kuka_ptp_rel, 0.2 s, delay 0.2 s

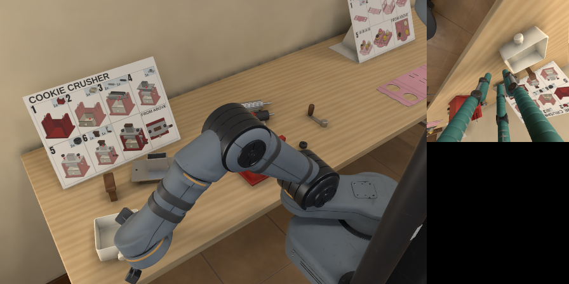R joints -52 -35 36 102 -62 77 98, 347 428 104, 58 -25 -78, 19 97 -17, 33. Torso joints 770. Base. Camera -187 591 872, 62 -40 -67, -55 -83 -1

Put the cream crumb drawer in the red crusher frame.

PTP_REL {A1 -1.93, A2 0.95, A3 3.28, A4 -5.10, A5 -1.16, A6 2.42, A7 6.61}
